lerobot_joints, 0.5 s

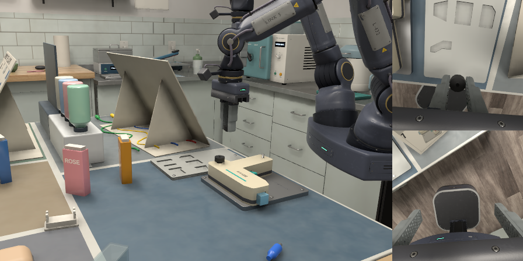R joints -29 27 6 80 -19 85 38, 444 -43 1102, 0 0 -100, 0 -100 0, 110. L joints -15 34 -11 90 -16 60 41, 507 189 947, 0 0 -100, 46 -89 0, 23. Torso joints 494. Base. Camera 652 1169 1195, -6 -96 -26, -100 5 2
{"right_j1.pos": -28.6, "right_j2.pos": 27.5, "right_j3.pos": 6.1, "right_j4.pos": 79.6, "right_j5.pos": -19.3, "right_j6.pos": 85.1, "right_j7.pos": 38.0, "right_grip.pos": 100, "left_j1.pos": -14.9, "left_j2.pos": 33.7, "left_j3.pos": -11.5, "left_j4.pos": 89.6, "left_j5.pos": -15.7, "left_j6.pos": 59.8, "left_j7.pos": 40.9, "left_grip.pos": 21, "t1.pos": 494.3, "forward.pos": 0.0, "left.pos": 0.0, "turn_left.pos": 0.0}

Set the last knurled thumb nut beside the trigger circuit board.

{"right_j1.pos": -28.6, "right_j2.pos": 27.5, "right_j3.pos": 6.1, "right_j4.pos": 79.6, "right_j5.pos": -19.4, "right_j6.pos": 85.1, "right_j7.pos": 38.0, "right_grip.pos": 100, "left_j1.pos": -20.1, "left_j2.pos": 26.5, "left_j3.pos": -28.4, "left_j4.pos": 97.1, "left_j5.pos": -8.8, "left_j6.pos": 57.3, "left_j7.pos": 90.7, "left_grip.pos": 15, "t1.pos": 494.3, "forward.pos": 0.0, "left.pos": 0.0, "turn_left.pos": 0.0}
